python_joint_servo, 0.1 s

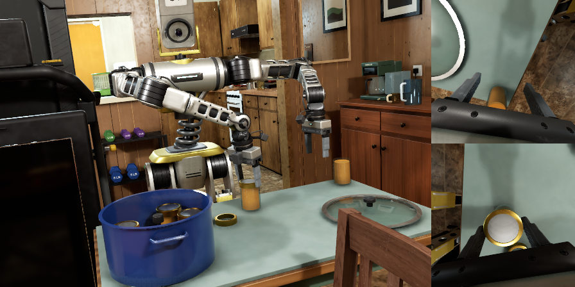R joints 85 -9 -115 86 90 -58 161, 316 127 111, -7 12 -99, 92 40 -2, 70. L joints 99 102 -120 123 -103 72 -59, 267 420 158, 0 -1 -100, -99 -11 0, 84. Torso joints 469. Base. Camera 1526 -345 492, -94 28 -18, 30 95 -9
right.servo_j([1.486, -0.151, -2.013, 1.499, 1.576, -1.013, 2.816])
right.gripper.move(0.070)
left.servo_j([1.721, 1.774, -2.100, 2.152, -1.803, 1.264, -1.036])
left.gripper.move(0.084)
torso.move(0.469)
base.move(0.000, 0.000, 0.000)

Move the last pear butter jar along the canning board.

right.servo_j([1.483, -0.151, -2.012, 1.496, 1.577, -1.011, 2.812])
right.gripper.move(0.055)
left.servo_j([1.695, 1.835, -2.067, 2.043, -1.778, 1.254, -0.753])
